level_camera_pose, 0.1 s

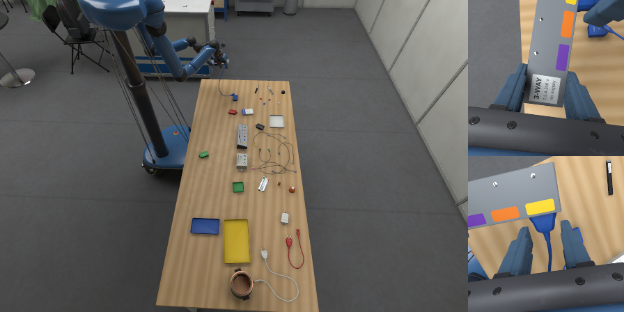R -84 1164 1744, 26 92 28, 94 -18 -30, 39. L -177 1177 1827, 67 75 -4, -26 18 -95, 49. Base. Camera 2206, 0 80 60, 100 1 0
R479791686526592528594482470039 L456794707567575496474518405049 B500500500

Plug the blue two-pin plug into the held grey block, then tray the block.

R478787684 L456794707567574496474518405040
